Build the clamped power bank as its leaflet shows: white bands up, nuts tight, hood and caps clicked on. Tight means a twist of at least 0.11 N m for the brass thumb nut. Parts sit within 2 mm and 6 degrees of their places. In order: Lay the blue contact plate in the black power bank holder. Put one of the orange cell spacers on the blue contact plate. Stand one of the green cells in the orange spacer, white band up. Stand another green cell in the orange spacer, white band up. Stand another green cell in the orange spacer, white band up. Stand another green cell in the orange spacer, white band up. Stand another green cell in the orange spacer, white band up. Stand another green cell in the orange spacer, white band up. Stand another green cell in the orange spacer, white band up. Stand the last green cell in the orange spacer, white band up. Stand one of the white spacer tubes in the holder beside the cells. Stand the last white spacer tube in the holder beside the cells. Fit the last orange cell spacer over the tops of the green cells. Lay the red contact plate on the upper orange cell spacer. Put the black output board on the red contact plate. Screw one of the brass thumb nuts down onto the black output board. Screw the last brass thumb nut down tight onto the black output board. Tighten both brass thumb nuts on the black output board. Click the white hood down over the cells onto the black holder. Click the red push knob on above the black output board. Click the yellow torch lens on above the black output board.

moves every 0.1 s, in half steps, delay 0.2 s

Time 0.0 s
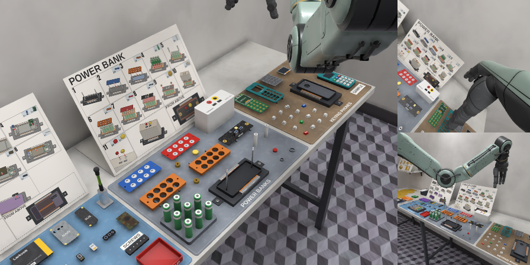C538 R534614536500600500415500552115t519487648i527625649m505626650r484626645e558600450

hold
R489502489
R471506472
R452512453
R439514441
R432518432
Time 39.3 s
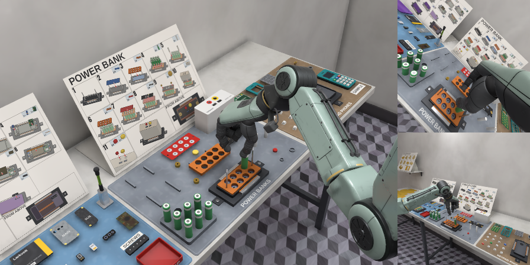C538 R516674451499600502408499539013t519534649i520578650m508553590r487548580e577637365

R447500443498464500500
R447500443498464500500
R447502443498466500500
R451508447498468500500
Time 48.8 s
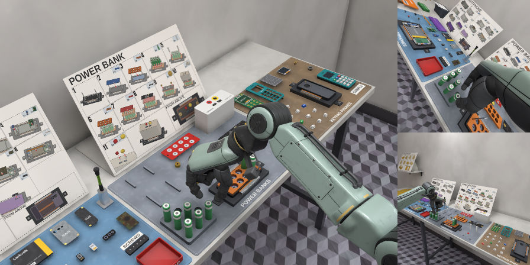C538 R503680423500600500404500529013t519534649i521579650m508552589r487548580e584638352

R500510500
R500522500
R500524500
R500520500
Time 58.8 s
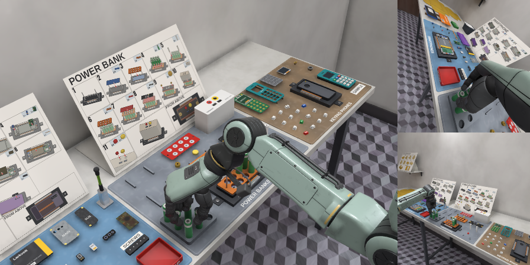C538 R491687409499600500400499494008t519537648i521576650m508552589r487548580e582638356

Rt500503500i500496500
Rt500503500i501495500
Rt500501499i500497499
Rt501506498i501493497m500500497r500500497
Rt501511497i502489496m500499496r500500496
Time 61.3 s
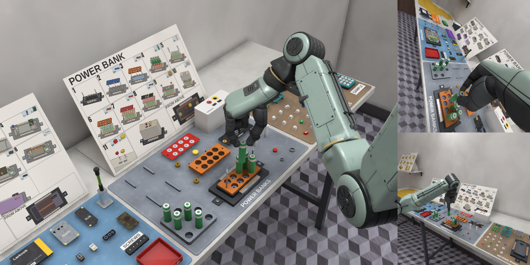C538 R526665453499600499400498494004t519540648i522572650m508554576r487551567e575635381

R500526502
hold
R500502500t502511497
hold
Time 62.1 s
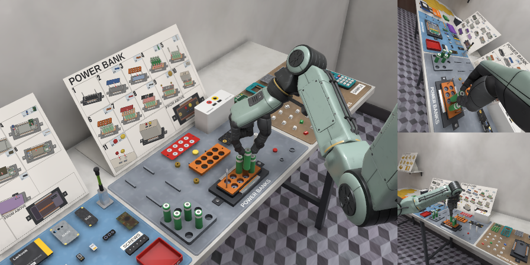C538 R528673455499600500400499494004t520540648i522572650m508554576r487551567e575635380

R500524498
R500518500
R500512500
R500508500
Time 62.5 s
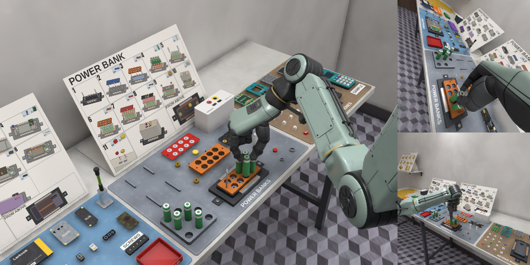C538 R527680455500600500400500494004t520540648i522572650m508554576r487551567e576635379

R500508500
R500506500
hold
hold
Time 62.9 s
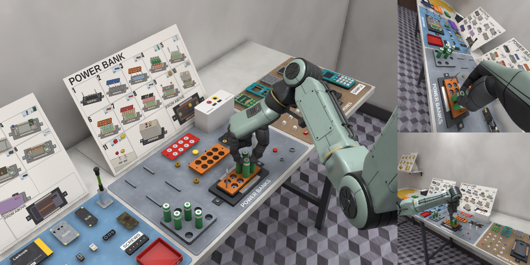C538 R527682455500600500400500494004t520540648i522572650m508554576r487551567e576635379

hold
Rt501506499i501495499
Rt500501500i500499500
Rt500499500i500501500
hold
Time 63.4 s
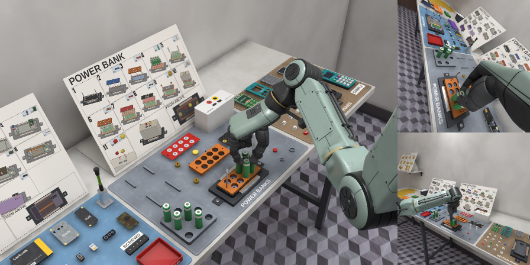C538 R527682455500600500400500494005t520539648i522573650m508554576r487551567e576635379

Rt500499500
Rt500499500i500501500
Rt500497500i499503500
hold
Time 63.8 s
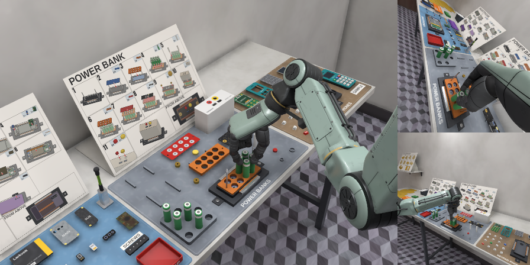C538 R527682455500600500400500494007t520538648i522574650m508554576r487551567e576635379

hold
Ri500501500m500499505r500498504
Ri500501500r500497507
Rt500499500i500501500m500499509r500498509
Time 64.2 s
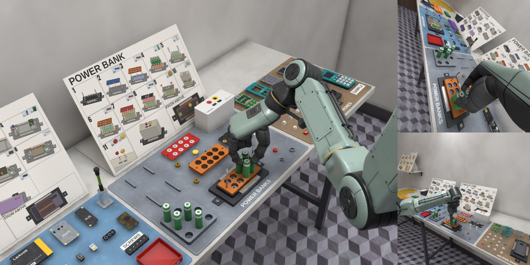C538 R527682455500600500400500494011t520535648i521577650m509553578r487550569e576635379

R500490500i500502500m499500507r500499507
R500474498t500498500r500500505
R491464487500496500500m500500503r500500503
R476464469500490500500m500500503
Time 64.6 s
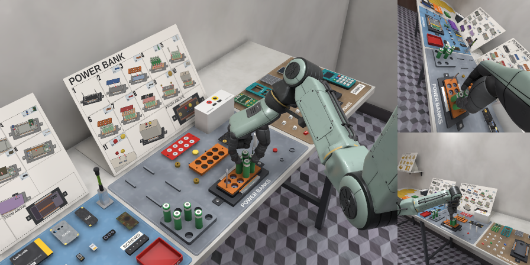C538 R527680455500600500400500494012t520534648i521579650m508552586r487548578e576635379

R459474448500486500500i499500500
R444486429500482500500m500500502
R438496421500480500500
R438500419498480502500
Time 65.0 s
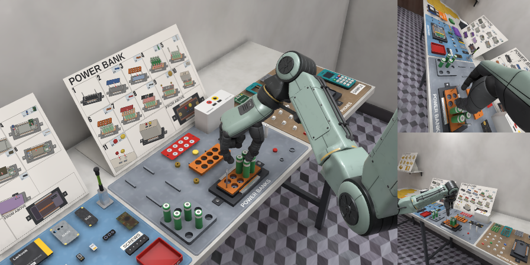C538 R519674444500600501401501484013t520533648i520579650m508552589r487548579e574636375

R436500420498480502500
R436500420498478502500
R442508427498480502500
R449520435498484502500
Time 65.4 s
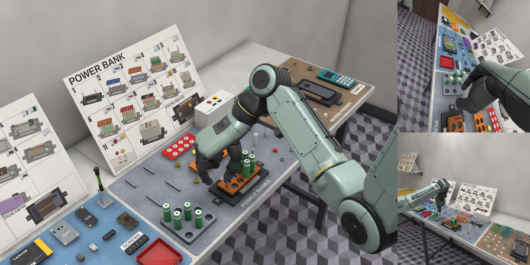C538 R505674426501600500405501469013t520533648i520579650m508552589r487548579e574637369

R464526454498488502500
R481528479
R494522496
R500510500
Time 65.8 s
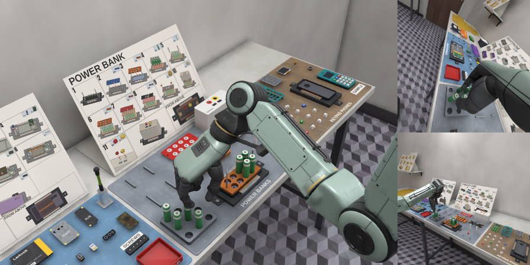C538 R497679416501600500408501460013t520533648i520579650m508552589r487548579e574637366

R500502500
hold
hold
R500512500
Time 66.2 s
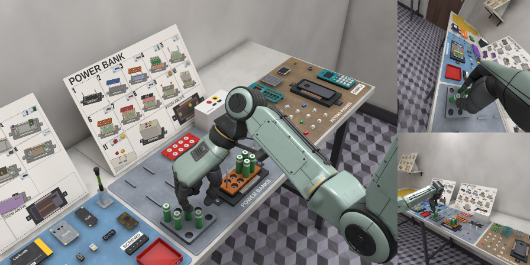C538 R497680416500600500408500460013t520533648i520579650m508552589r487548579e574637366

R500524502
R500524500
R498520500
R500516500
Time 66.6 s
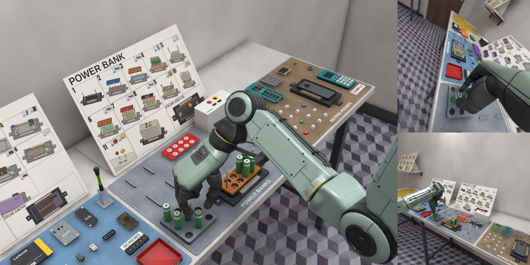C538 R497685416500600499408500460013t520533648i520579650m508552589r487548579e574637365

R500510500
R500506500
hold
hold
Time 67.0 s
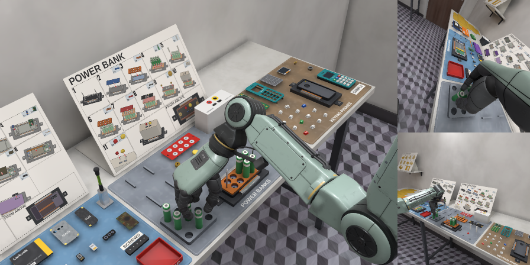C538 R496687416500600499408500460013t520533648i520579650m508552589r487548579e574637365

Rt500501500i500498500
Rt500504500i501495500
Ri501495500
Rt500504500i501494500
Rt500503500i500495500
Rt500503500i500495500
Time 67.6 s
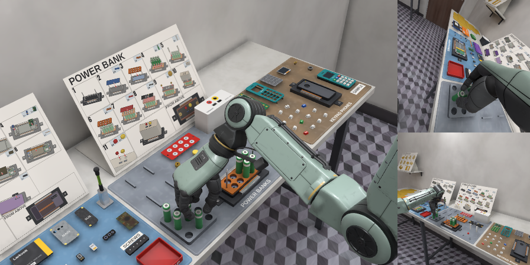C538 R496687416500600500408500460008t520537648i521575650m508552589r487548579e574637365

Rt500501500i500497499
Rt500506498i501493497m500500498r500500498
Rt501511497i502489496m500500496r500500496
Rt501512496i502489496
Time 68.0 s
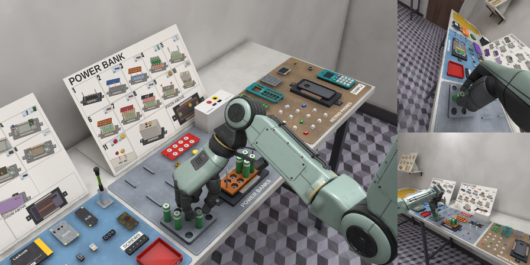C538 R496687416500600500408500460005t520538649i521571650m508552589r487548579e574637365

R500498500t501512497i502489497m500500496r500500496
R500492500m500500496r500500497
R500482500m500500496r500500497
R500470500m500500496r500501497
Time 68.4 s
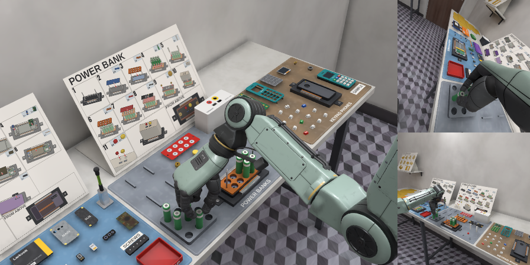C538 R497686416500600499408500460004t520539648i522571650m508552584r487548574e574637365

R502458502500502500500
R507442510500508500500m500500496r500501497
R513430521500516500500
R518440533500526500500m500501497r500501497
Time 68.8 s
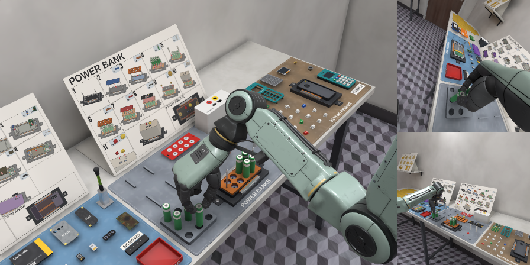C538 R497679416500600500408500462004t520539648i522571650m508553580r487549571e574637366

R524456541500532498500
R526472543498534498500
R526482545500536500500m500501499r500501499
R526488543500536500500
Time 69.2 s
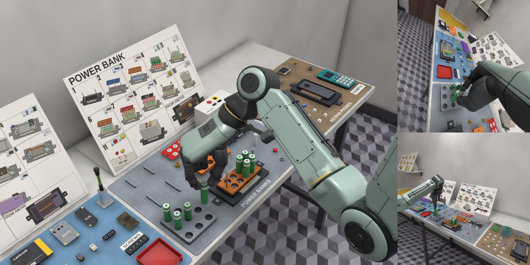C538 R501666424500600500402500481004t520539648i522571650m508553576r487550568e574637367

R526488543500536500500
R526486543502534498500
R526486543502534498500
R526488543500536500500
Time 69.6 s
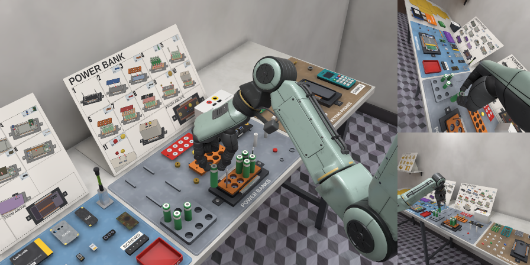C538 R508663435500600499401500513005t520539648i522571650m508554576r487551567e576637366

R526488543500536500500
R526488541502534498500
R526492543502534498500
R526504541502534500500
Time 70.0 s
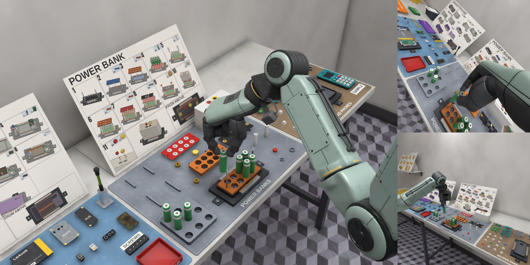C538 R514660445500600499408500539005t520539648i522571650m508554576r487551567e576637366

R524520539502532500500
R518542529500524498500
R511556517500516498500
R506550508
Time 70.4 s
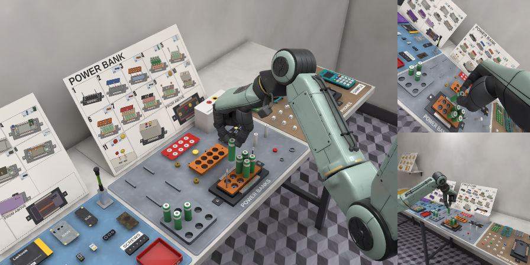C538 R518663453499600499418500558005t520539648i522571650m508554576r487551567e577637366

R500534502502502500500
R500518498
R500506498
hold
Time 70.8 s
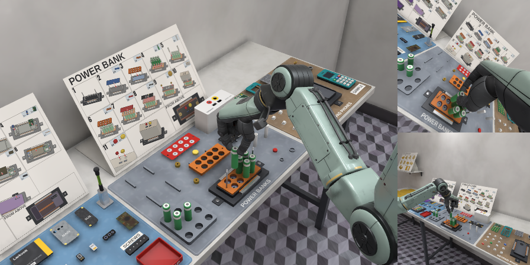C538 R519673455500600499422500562005t520539648i522571650m508554576r487551567e578638363

hold
R498518500502500500500
R496536500
R498534498
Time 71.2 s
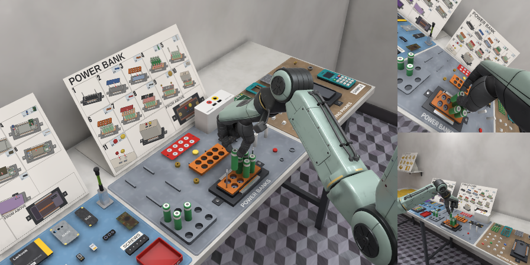C538 R519676455500600500422500562005t520539648i522571650m508554576r487551567e578638363

R498524500
R500518500
R500512500
R500510500
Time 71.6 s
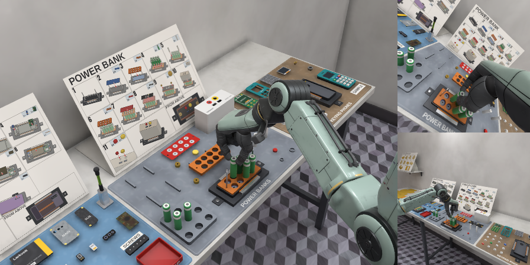C538 R519681455500600500422500562005t520539648i522571650m508554576r487551567e579638361

R500508500
R500506500
hold
hold
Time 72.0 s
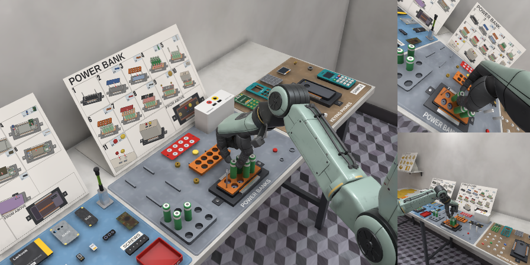C538 R519683455500600500422500562005t520539648i522571650m508554576r487551567e579638361

hold
R500488500
R500478500
R500474500t502511497
R500478500
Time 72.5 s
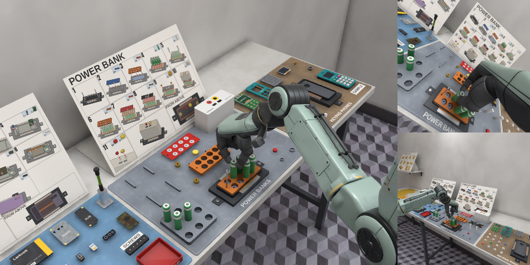C538 R519680455500600501422499562005t520539648i522571650m508554576r487551567e579638361

R500486500
R500496500
hold
hold
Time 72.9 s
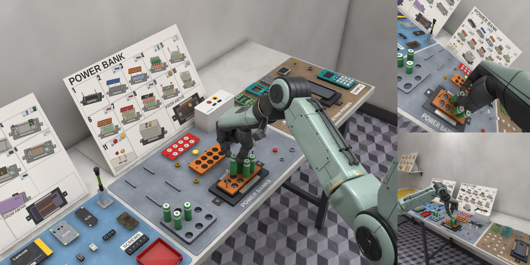C538 R519677455500600501422499562005t520539648i522571650m508554576r487551567e578638362

R500510500
R500520500500502498500
R500520500
R500512502
R500510500
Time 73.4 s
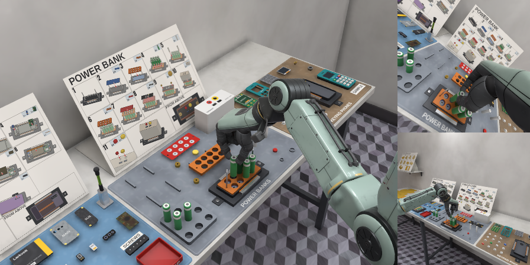C538 R519680455501600500422500563005t520539648i522571650m508554576r487551567e578638361

R500510500
R500506500
hold
hold
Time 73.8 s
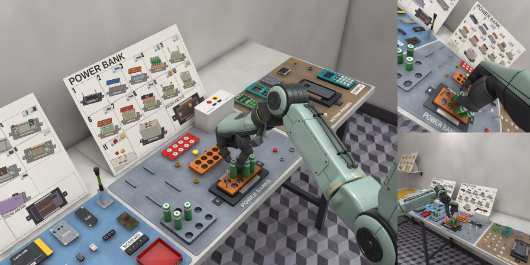C538 R519683455501600500422500563005t520539648i522571650m508554576r487551567e579638361

Rt501506498i501494498
Rt500501500i500499500
Rt500499500i500501500
hold
Rt500499500i500501500
Rt500499500i500501500
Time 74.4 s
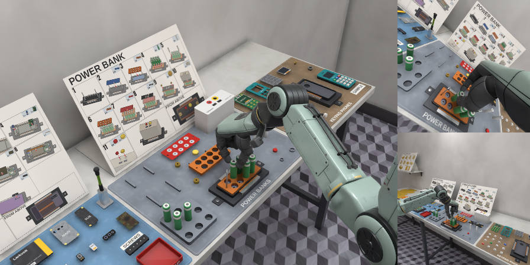C538 R519682455501600501422500563007t520538649i522573650m508554576r487551567e579638361

Rt500496500i499504500
hold
Rt500498500i499504500m500498503r500499504
Rm500499504r500498506
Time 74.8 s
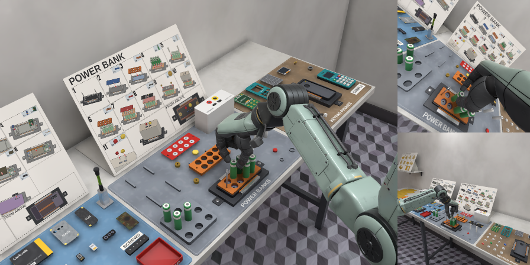C538 R519682455501600501422500563011t520535649i521575650m508554576r487551567e579638361

Rm500499509r500499508
Rm500501506r500499507
R500490500m500500504r500499506
R500476500m500500503r500499504
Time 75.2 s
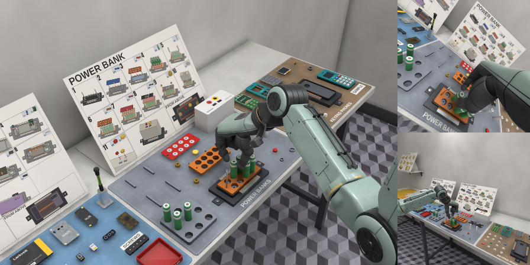C538 R519682455501600501422500563013t520534649i521578650m508553582r487550574e579638361

R492466492500496500500
R479466475498492500500m499500503
R462472458498486500500m499500503
R447484441500480500500
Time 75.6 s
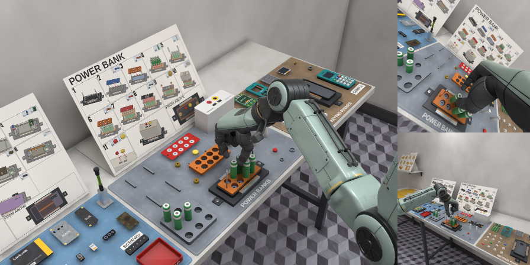C538 R518677453501600501421500561013t520534649i521578650m508553586r487549579e578638361

R440494433500476500500m500500502
R438500430498476502500
R438502428498476502500
R436502428498476502500
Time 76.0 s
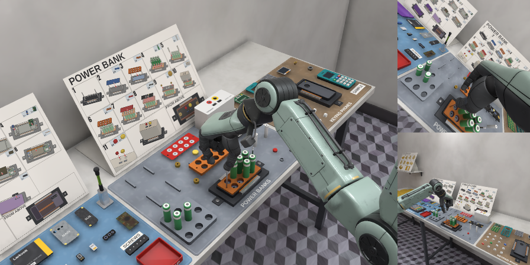C538 R504674438501600501411500546013t520534649i521578650m508553589r487549579e579638359

R441508437498478502500
R453520447498482502500
R468526464498488502500
R485528483
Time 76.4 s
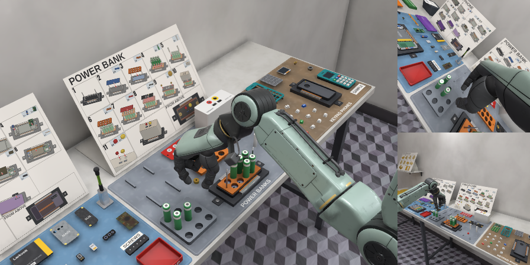C538 R493675426501600501406500533013t520534649i521578650m508553589r487549579e579638358

R496520496500498502500
hold
R500502500
hold
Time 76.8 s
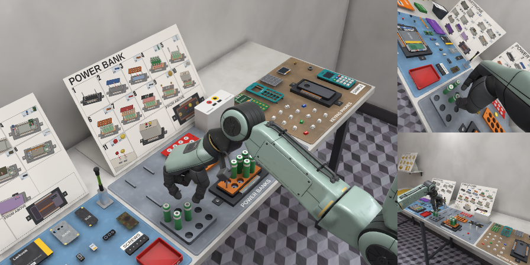C538 R490680422500600500404500529013t520534649i521578650m508553589r487549579e580638358

R500500500
R500506500
R502518500
R502524500
